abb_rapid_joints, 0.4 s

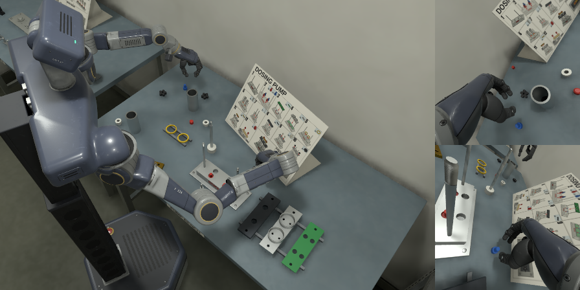R joints 33 54 -46 47 72 -85 -82, 578 -227 934, 0 0 -100, 17 99 0, 28, tips 15 25 125, 24 69 125, 6 68 125, -10 41 66, -22 40 59. L joints 72 71 -89 88 74 -52 -5, 538 331 1008, 0 -1 -100, -94 34 -1, 24, tips 15 -28 125, 23 -67 126, 6 -67 126, -10 -40 66, -21 -39 60. Torso joints 689. Base. Camera 65 -837 2123, 28 54 -79, 89 -46 0
T_ROB_R: MoveAbsJ [32.6,54.0,-45.6,47.3,71.8,-85.2,-82.4], vmax, fine, tool0;
T_ROB_R: g_MoveTo 28.3;
T_ROB_R: Set_thumb [15.0,25.3,124.5];
T_ROB_R: Set_index [24.1,68.7,125.4];
T_ROB_R: Set_middle [6.4,68.4,125.1];
T_ROB_R: Set_ring [-9.7,40.5,65.7];
T_ROB_R: Set_little [-21.7,39.6,58.9];
T_ROB_L: MoveAbsJ [71.9,70.8,-89.5,87.8,74.1,-52.4,-4.8], vmax, fine, tool0;
T_ROB_L: g_MoveTo 24.1;
T_ROB_L: Set_thumb [15.4,-27.6,124.6];
T_ROB_L: Set_index [23.5,-66.5,125.5];
T_ROB_L: Set_middle [6.2,-66.7,125.6];
T_ROB_L: Set_ring [-10.0,-40.2,65.9];
T_ROB_L: Set_little [-21.3,-39.2,59.5];
Set_torso [688.9];
Set_base [0.0,0.0,0.0];

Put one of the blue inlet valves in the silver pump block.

T_ROB_R: MoveAbsJ [32.5,54.0,-45.6,47.1,71.8,-85.1,-82.5], vmax, fine, tool0;
T_ROB_R: Set_thumb [15.1,25.2,124.5];
T_ROB_R: Set_index [24.1,68.8,125.4];
T_ROB_R: Set_middle [6.4,68.4,125.0];
T_ROB_R: Set_ring [-9.8,40.7,65.6];
T_ROB_R: Set_little [-21.6,39.6,59.0];
T_ROB_L: MoveAbsJ [77.1,65.5,-91.3,79.5,79.1,-49.0,-21.3], vmax, fine, tool0;
T_ROB_L: g_MoveTo 24.3;
T_ROB_L: Set_thumb [15.5,-27.5,124.6];
T_ROB_L: Set_middle [6.2,-66.8,125.6];
T_ROB_L: Set_little [-21.1,-39.2,59.8];
Set_base [-0.2,-0.2,0.0];
